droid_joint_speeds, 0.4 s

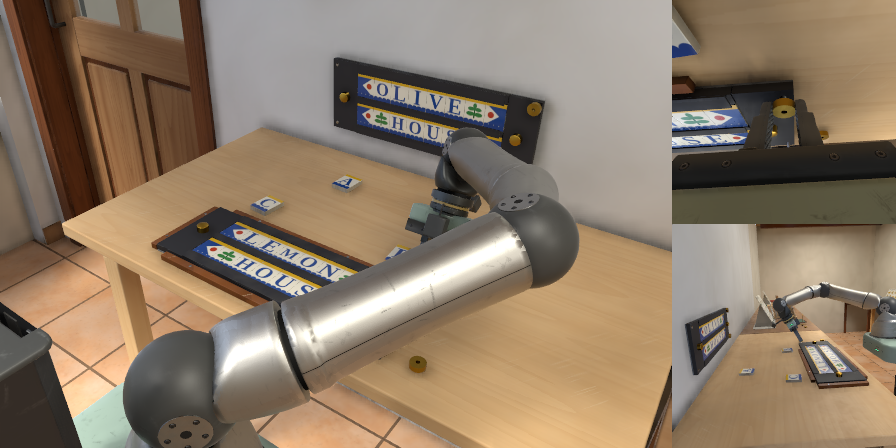R joints 42 73 76 86 -54 100 -142, 524 -17 901, -48 -1 -88, 3 -100 0, 23. Torso joints 510. Base. Camera -206 -361 1512, 69 50 -53, 59 -81 0

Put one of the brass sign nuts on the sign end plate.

[0.00, -0.01, 0.00, 0.02, -0.01, -0.01, 0.01, 0.65, 0.000, 0.000, 0.000, 0.000]
